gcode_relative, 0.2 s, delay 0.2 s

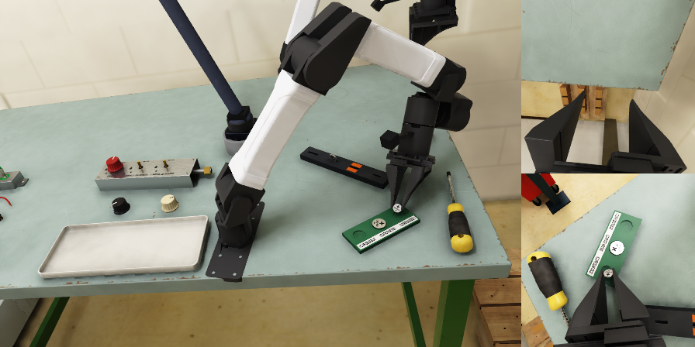R 357 -223 29, -17 -52 -84, -96 29 2, 15. L 397 293 114, 2 -1 -100, -3 100 -1, 75. Camera 336 -842 598, -28 75 -61, 96 22 -17

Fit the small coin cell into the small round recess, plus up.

T1 G91 G1 X0.2 Y-0.4 Z-0.7 A-0.1 B-0.2 C0.0 S14.7
